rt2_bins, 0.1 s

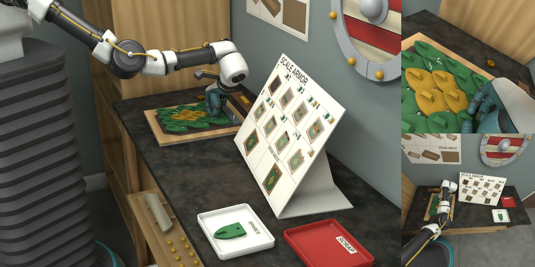R 437 -447 28, -15 8 -99, 49 87 0, 2, tips 18 35 106, 19 59 107, 6 43 74, -10 40 66, -21 39 59. Base. Camera -688 -1567 748, 62 65 -44, 71 -71 -4

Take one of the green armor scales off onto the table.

0 128 128 128 128 128 128 255 128 128 128 128 128 128 128 128 128 128 128 128 128 128 128 128 128 128
